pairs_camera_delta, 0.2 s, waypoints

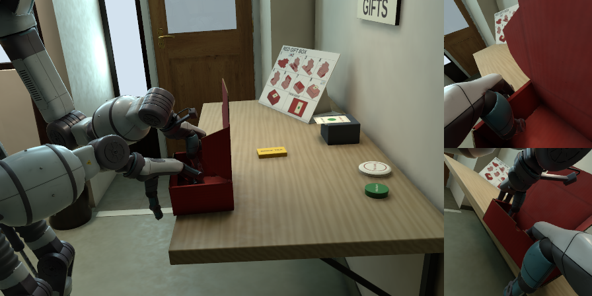R -119 143 1067, 29 85 44, 81 -47 37, 103, tips 21 -4 153, 30 120 155, 6 120 154. L -59 60 1208, 27 93 23, -31 31 -90, 32, tips 21 -34 152, 30 -87 154, 6 -85 154. Base. Camera 517, -7 -93 -36

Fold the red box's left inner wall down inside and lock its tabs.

R: position x=-1 y=+21 z=+7 rotation rx=-2.2 ry=-1.8 rz=+4.9 grip=-15 thumb thumb_x=+0 thumb_y=+0 thumb_z=+0 index index_x=+0 index_y=+0 index_z=+0 middle middle_x=+2 middle_y=-9 middle_z=+3 | L: position x=-5 y=+9 z=+5 rotation rx=-0.9 ry=-2.7 rz=-8.2 grip=+1 thumb thumb_x=-1 thumb_y=+1 thumb_z=+0 index index_x=+0 index_y=+4 index_z=-1 middle middle_x=+0 middle_y=-2 middle_z=+1 | base forward=+0 left=+0 turn_left=+0.0
